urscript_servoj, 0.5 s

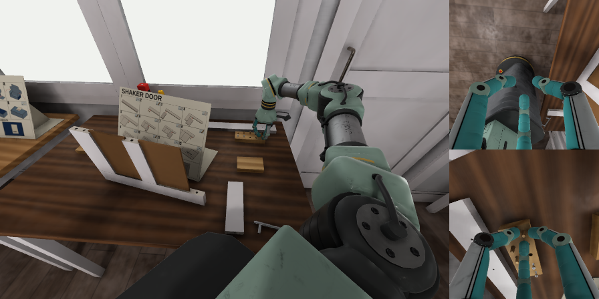R joints 97 68 -112 60 -108 93 53, 469 -623 44, 0 0 -100, 2 100 0, 17, tips 0 -17 147, 14 8 147, -14 8 147. L joints 128 51 -92 110 -109 136 3, 382 257 338, 0 1 -100, 99 -17 0, 32, tips 0 24 146, 21 -12 146, -20 -11 146. Torso joints 280. Base. Head -40 42. Camera 89 -56 542, 56 -48 -67, -65 -76 0
servoj([1.6999, 1.1902, -1.9589, 1.0429, -1.8781, 1.6301, 0.9288]) # right
rq_move(225) # right
set_thumb([0.000, -0.017, 0.147]) # right
set_index([0.014, 0.008, 0.147]) # right
set_middle([-0.014, 0.008, 0.147]) # right
servoj([2.2314, 0.8886, -1.6005, 1.9272, -1.8981, 2.3816, 0.0507]) # left
rq_move(198) # left
set_thumb([0.000, 0.024, 0.146]) # left
set_index([0.021, -0.012, 0.146]) # left
set_middle([-0.020, -0.011, 0.146]) # left
set_torso([0.280])
set_base([0.000, 0.000, 0.0000])
set_head([-0.7047, 0.7317])

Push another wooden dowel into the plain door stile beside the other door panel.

servoj([1.6802, 1.1893, -1.9537, 1.0406, -1.8685, 1.6107, 0.9338]) # right
rq_move(227) # right
set_thumb([0.000, -0.015, 0.147]) # right
set_index([0.012, 0.007, 0.147]) # right
set_middle([-0.012, 0.007, 0.147]) # right
set_index([0.020, -0.012, 0.146]) # left
set_base([0.000, 0.000, 0.0003])
set_head([-0.7036, 0.7318])
